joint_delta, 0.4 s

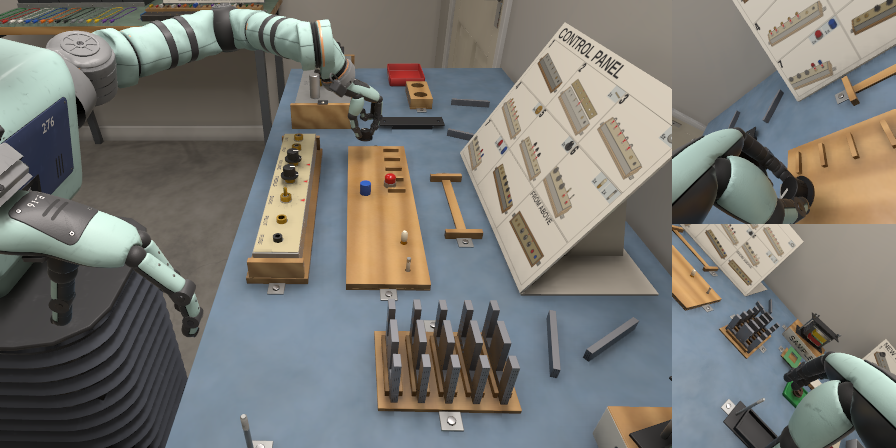R joints 58 140 -26 134 131 -58 52, 397 -330 196, -1 0 -100, 100 0 -1, 81, tips 13 -10 103, 18 89 104, 3 90 105. L joints 85 71 -60 104 91 -107 116, 605 285 60, 0 0 -100, -87 -50 0, 8, tips 13 -25 104, 13 -53 105, 6 -37 60. Torso joints 152. Base. Camera 563 -573 457, -2 81 -59, 100 1 -1

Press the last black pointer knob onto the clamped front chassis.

R499499501500500500500500 L474535574583518614249492t500490498i501510497m500500496
